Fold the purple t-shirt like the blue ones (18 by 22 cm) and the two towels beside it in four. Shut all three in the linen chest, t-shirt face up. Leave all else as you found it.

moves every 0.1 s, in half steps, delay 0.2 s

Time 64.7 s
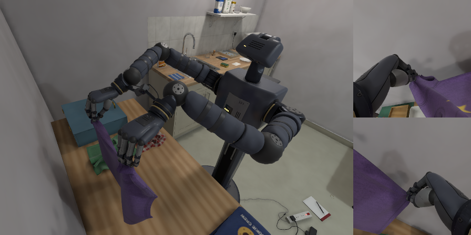C539 R428608378467590472431456442000t517538625i522552626m505550626r487547622l472549609e487571482 L474590319473590465555544571000t514453624i523447627m503452625r487453622l473451609e574587336

R460510469 L463512469
R460514469 L460514469
R461518470498502501500 L458518470
R464522473 L462522472498498501500e473494545
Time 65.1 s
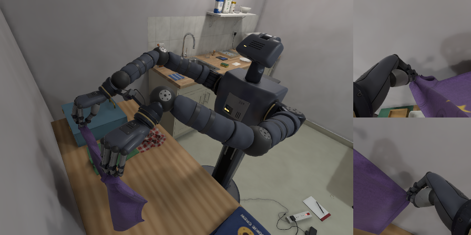C539 R419610370467590471432456441000t517538625i522552626m505550626r487547622l472549609e486575472 L465593312473590465555544571000t514453624i523447627m503452625r487453622l473451609e568587343

R472530480 L472530477e478494535
R483538486500500500500 L481534484e484506522
R499542498503500497500 L497542497504500499500e500514494
R515544511506500495500 L513544509507500496500
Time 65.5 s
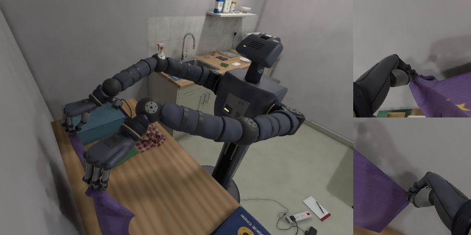C539 R413616366467590471432456442000t517538625i522552626m505550626r487547622l472549609e485579465 L459598307474590464554544571000t514453624i523447627m503452625r487453622l473451609e564586350

R523542517506500492500 L524542516506500495500
R527542519506500492500 L531542521508500493500
R527540522508500493500 L531542521508500493500
R527540522506500492500 L528542520508500493500
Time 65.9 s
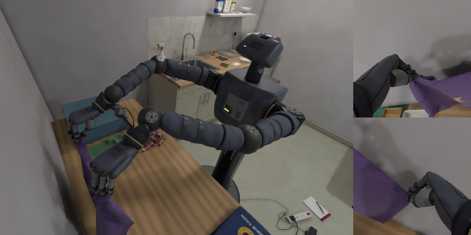C539 R417627369471593475429462440000t517538625i522552626m505550626r487547622l472549609e484582466 L463609310477592469556538573000t514453624i523447627m503452625r487453622l473451609e567592343

R525540520506500492500 L527540522509500495500
R527540522506500492500e499498517 L530538522510500494500
R528538520506500492500 L530536522509500492500e517512480
R530534522506500492500 L531536523508500493500e517512480
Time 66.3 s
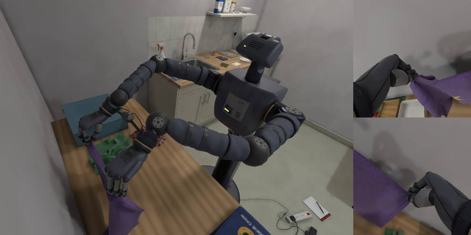C539 R422635373476595479428468439000t517538625i522552626m505550626r487547622l472549609e484583470 L468618315480595475557532575000t514452624i523447627m503452625r487453622l473451609e571596338

R531534523508500493500 L532536525508500493500e517512480
R531536523508500493500 L532536525508500493500
R529536525506500492500 L532534525508500493500
R531534523506500492500 L534534524508500493500
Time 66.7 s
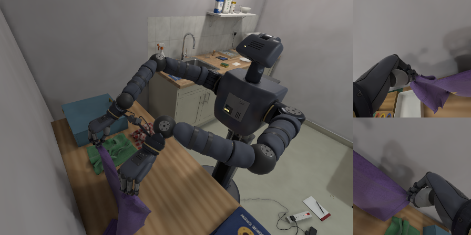C539 R429643378481597484426475437000t517538625i522552626m505550626r487547622l472549609e483582474 L475626320485597480559525577000t514452624i523447627m503451625r487453622l473451609e575599333

R531532523505500493500 L534532524508500493500
R532530525505500493500 L535530525509500495500
R534530527506500492500 L535528528509500495500
R534528527506498492500e497512521 L536528527508500493500
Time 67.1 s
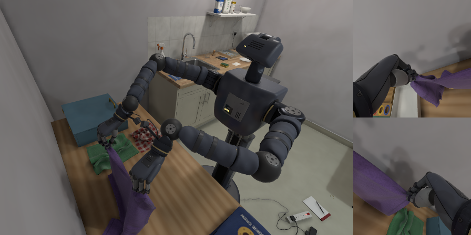C539 R437652384487599489425483436000t517538625i522552626m505550626r487547622l472549609e483584479 L484634327489599487560517578000t514452624i523447627m503452625r487453622l473451609e580604328

R535526525508498493500e497518524 L536528530508500493500
R534524527508500493500e498514523 L538526528508500493500
R531522523505500493500 L534522527506500495500
R527518522503500495500 L530516522506500495500e513504491
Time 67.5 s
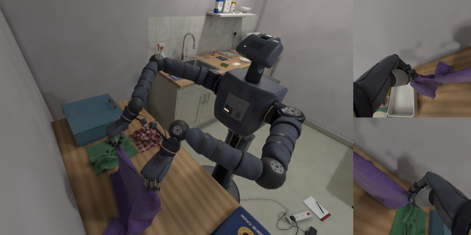C539 R443657390492599493425489435000t517538625i522552626m505550626r487547622l472549609e482586483 L491640333493599491560511579000t514452624i523447627m503452625r487453622l473451609e583607326

R520512517505500496500 L523512517505500496500e510500494
R515508511505500496500 L515508511503500497500
L507506505
hold
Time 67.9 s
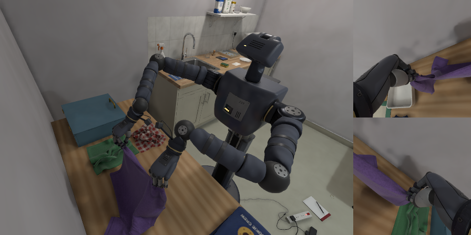C539 R449661394496600497424495435000t517538625i522552626m505550626r487547622l472549609e482586487 L497644338496600495561506579000t514452624i523447627m503452625r487453622l473451609e586609324

R500498500 L500498500
hold
L501498502
hold
